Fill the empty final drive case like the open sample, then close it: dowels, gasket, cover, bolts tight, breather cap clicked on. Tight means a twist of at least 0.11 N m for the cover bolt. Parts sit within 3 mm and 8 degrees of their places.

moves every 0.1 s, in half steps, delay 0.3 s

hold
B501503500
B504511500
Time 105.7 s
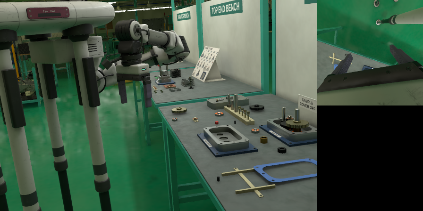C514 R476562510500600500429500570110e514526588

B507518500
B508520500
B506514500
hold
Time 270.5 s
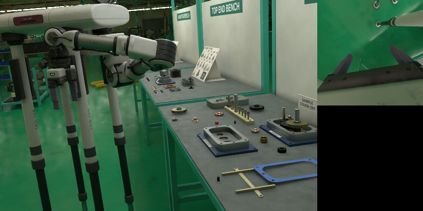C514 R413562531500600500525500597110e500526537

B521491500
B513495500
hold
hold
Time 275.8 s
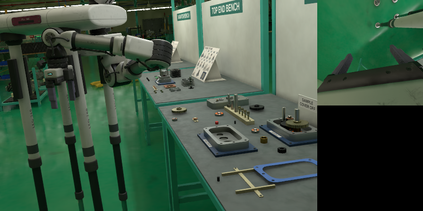C514 R408562536500600500525500597110e496526541

hold
hold
hold
hold
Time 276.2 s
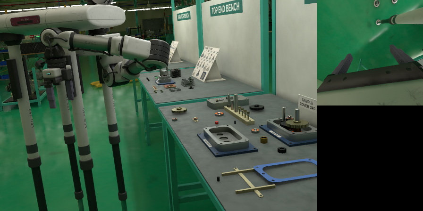C514 R407562538500600500525500597110e494526543

B503498500
B512493500
B520488500
B520488500
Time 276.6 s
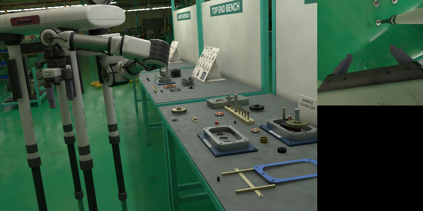C514 R407562538500600500525500597110e494526543

B511493500
hold
hold
hold
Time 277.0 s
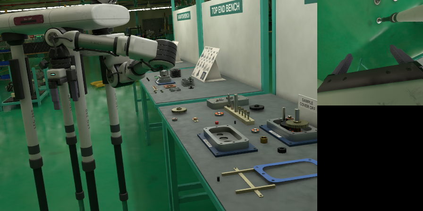C514 R413562531500600500525500597110e500526538

hold
hold
hold
hold
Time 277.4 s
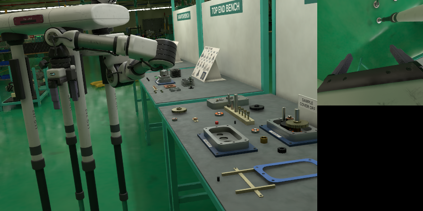C514 R413562532500600500525500597110e500526537

hold
B504498500
B513494500
B521490500
B521490500
